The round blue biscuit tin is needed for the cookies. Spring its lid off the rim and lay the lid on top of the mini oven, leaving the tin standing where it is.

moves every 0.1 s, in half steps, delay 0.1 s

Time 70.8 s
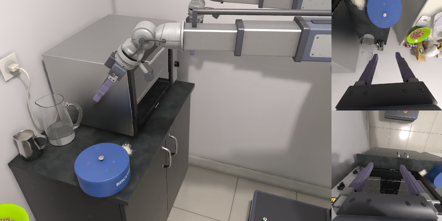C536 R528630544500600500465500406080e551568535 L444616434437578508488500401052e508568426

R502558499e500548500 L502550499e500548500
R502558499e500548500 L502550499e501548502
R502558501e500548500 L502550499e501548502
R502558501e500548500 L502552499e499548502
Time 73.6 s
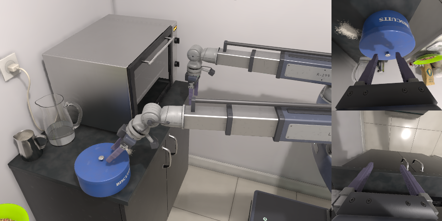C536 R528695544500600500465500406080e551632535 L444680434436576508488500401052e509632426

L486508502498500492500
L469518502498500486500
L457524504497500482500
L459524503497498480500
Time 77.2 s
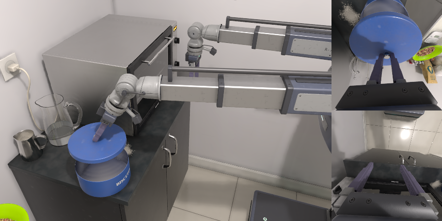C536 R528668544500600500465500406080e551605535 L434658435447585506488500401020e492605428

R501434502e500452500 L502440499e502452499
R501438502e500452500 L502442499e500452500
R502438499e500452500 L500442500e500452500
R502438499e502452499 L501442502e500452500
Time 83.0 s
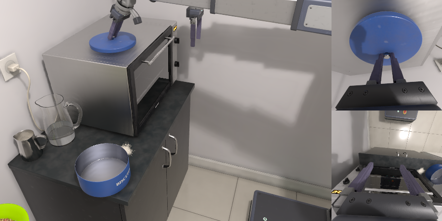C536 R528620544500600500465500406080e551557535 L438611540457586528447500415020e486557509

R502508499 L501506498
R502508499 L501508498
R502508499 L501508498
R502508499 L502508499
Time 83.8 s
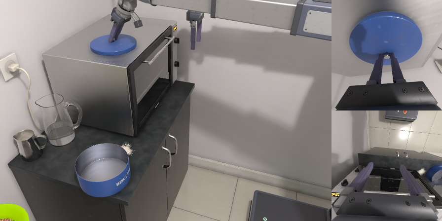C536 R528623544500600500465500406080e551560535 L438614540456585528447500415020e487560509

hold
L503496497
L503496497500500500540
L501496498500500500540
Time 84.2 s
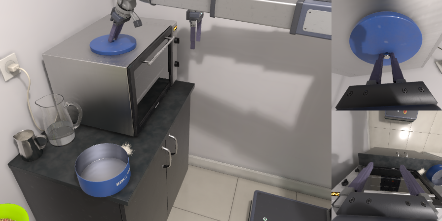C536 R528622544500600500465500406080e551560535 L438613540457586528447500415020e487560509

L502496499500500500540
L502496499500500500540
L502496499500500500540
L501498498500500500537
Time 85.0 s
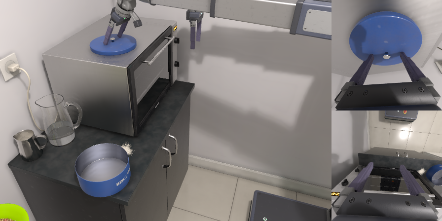C536 R528622544500600500465500406080e551560535 L438614540457586528447500415079e486560509

L504494499501500502500
L505486496505500509500
L514472490511500518500
L537460477515500525500
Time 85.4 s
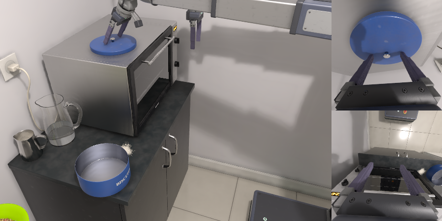C536 R528622544500600500465500406080e551560535 L438612540453583529447500415080e488560509

L560452462518500528500
L579456449515502525500
L590464442511502518500
L595476438507500510500
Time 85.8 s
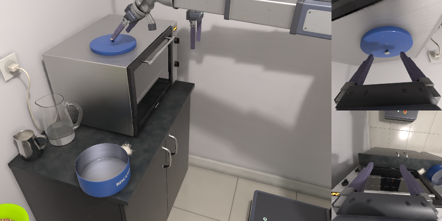C536 R528622544500600500465500406080e551560535 L451604532441571538446500416080e506560497

L592484441504500507500
L576490452
L555496466
L530498481
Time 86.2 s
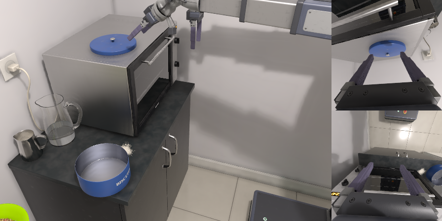C536 R528622544500600500465500406080e551560535 L467602521437567540446500416080e526560484

hold
hold
hold
hold
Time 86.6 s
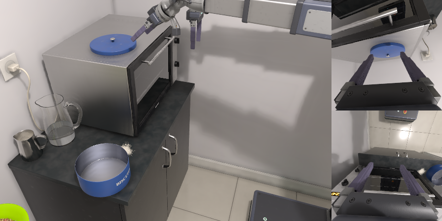C536 R528622544500600500465500406080e551560535 L470602520438567540446500416080e530560481

hold
hold
hold
hold
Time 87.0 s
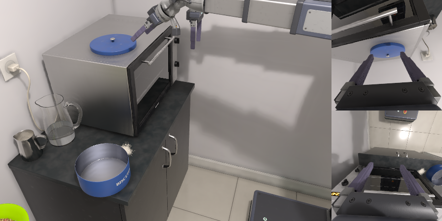C536 R528622544500600500465500406080e551560535 L470602520438567540446500416080e530560482

hold
hold
hold
hold
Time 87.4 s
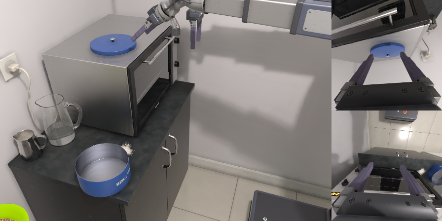C536 R528622544500600500465500406080e551560535 L470602520438567540446500416080e530560482

done
